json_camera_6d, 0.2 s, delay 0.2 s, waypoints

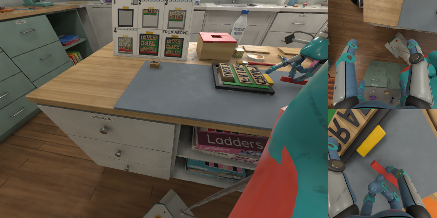R 469 -110 428, -1 71 71, 98 13 -12, 68, tips 0 -98 105, 18 0 127, 0 -17 79, -3 0 121. L -322 -317 -60, 0 71 70, 74 -47 47, 126, tips 0 73 123, 73 0 123, 0 -73 123, -73 0 123. Base. Head -42 45. Camera 274, 0 -71 -71
{"right": {"position": [0.469, -0.110, 0.428], "rotation": [0.176, -0.695, 0.698, 0.984, 0.130, -0.119], "gripper": 0.068, "thumb": [0.000, -0.098, 0.105], "index": [0.018, 0.000, 0.127], "middle": [0.000, -0.017, 0.079], "ring": [-0.003, 0.000, 0.121]}, "left": {"position": [-0.322, -0.317, -0.060], "rotation": [-0.670, -0.521, 0.530, 0.743, -0.472, 0.474], "gripper": 0.126, "thumb": [0.000, 0.073, 0.123], "index": [0.073, 0.000, 0.123], "middle": [0.000, -0.073, 0.123], "ring": [-0.073, 0.000, 0.123]}, "base": [0.000, 0.000, 0.000], "head": [-0.732, 0.784]}

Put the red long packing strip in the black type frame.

{"right": {"position": [0.448, -0.137, 0.405], "rotation": [0.044, -0.700, 0.713, 0.999, 0.035, -0.027], "gripper": 0.068, "thumb": [0.000, -0.098, 0.105], "index": [0.003, 0.000, 0.121], "middle": [0.000, -0.017, 0.080], "ring": [0.009, 0.000, 0.113]}, "left": {"position": [-0.322, -0.317, -0.060], "rotation": [-0.668, -0.525, 0.527, 0.744, -0.472, 0.472], "gripper": 0.126, "thumb": [0.000, 0.073, 0.123], "index": [0.073, 0.000, 0.123], "middle": [0.000, -0.073, 0.123], "ring": [-0.073, 0.000, 0.123]}, "base": [0.000, 0.000, -0.001], "head": [-0.722, 0.784]}
